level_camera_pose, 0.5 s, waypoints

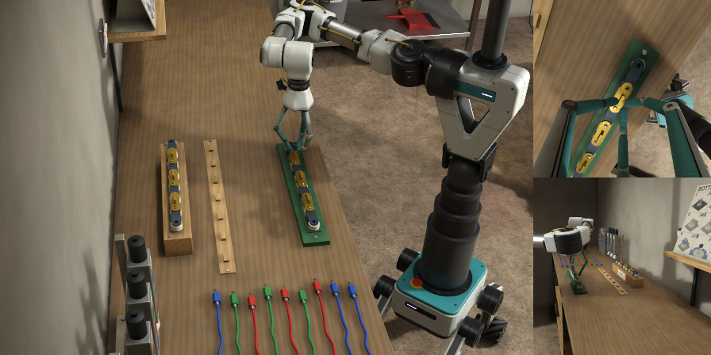R 85 1103 1566, 0 100 0, 99 0 11, 12, tips 0 -14 199, 9 8 198, -8 7 198. Base. Camera 1185, 0 61 79, 100 0 0
R521776641500600500599500511012t500500500i500500500m500500500 B500500500

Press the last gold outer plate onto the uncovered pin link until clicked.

R524760642500600500599500511059t500477500i522510502m477510501
